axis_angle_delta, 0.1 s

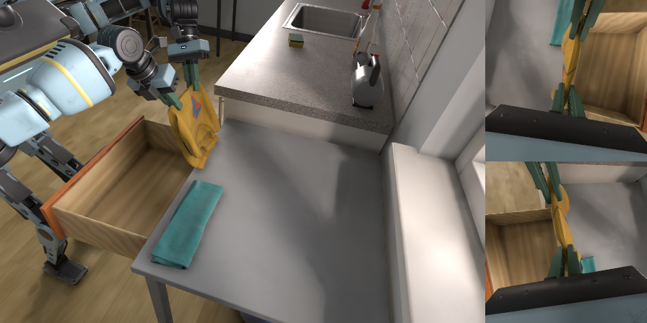R 587 37 1004, 32 42 -85, 94 -1 34, 7. L 587 146 1003, 31 -43 -85, -94 0 -34, 8. Base. Camera 931 -570 1437, -17 72 -67, 95 30 8

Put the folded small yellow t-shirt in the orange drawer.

right position: -0.5 -0.9 0.9; gripper: 0.7
left position: -0.6 -0.9 0.9; gripper: 0.8
